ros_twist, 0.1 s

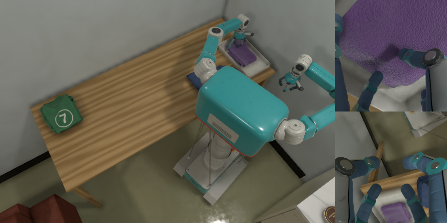R 342 -101 1054, 0 0 -100, -19 98 0, 42, tips 0 -28 124, 28 0 123, 0 28 123, -28 0 123. L 600 384 832, -2 -8 -100, -26 -96 8, 32, tips 0 21 123, 75 0 122, 0 -24 123, -75 0 123. Base. Camera -748 -201 2351, 34 33 -88, 69 -72 0

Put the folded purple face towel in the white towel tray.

right_twist: {linear: {x: 0.000, y: 0.000, z: 0.000}, angular: {x: 0.00, y: 0.00, z: 0.00}}
right_gripper: {position: 0.042}
right_thumb: {thumb_x: 0.000, thumb_y: 0.000, thumb_z: 0.000}
right_index: {index_x: 0.000, index_y: 0.000, index_z: 0.000}
right_middle: {middle_x: 0.000, middle_y: 0.000, middle_z: 0.000}
right_ring: {ring_x: 0.000, ring_y: 0.000, ring_z: 0.000}
left_twist: {linear: {x: 0.010, y: 0.039, z: -0.012}, angular: {x: -0.06, y: 0.01, z: 0.00}}
left_gripper: {position: 0.032}
left_thumb: {thumb_x: 0.000, thumb_y: 0.000, thumb_z: 0.000}
left_index: {index_x: 0.000, index_y: 0.000, index_z: 0.000}
left_middle: {middle_x: 0.000, middle_y: 0.000, middle_z: 0.000}
left_ring: {ring_x: 0.000, ring_y: 0.000, ring_z: 0.000}
cmd_vel: {linear: {x: 0.000, y: 0.000}, angular: {z: 0.00}}
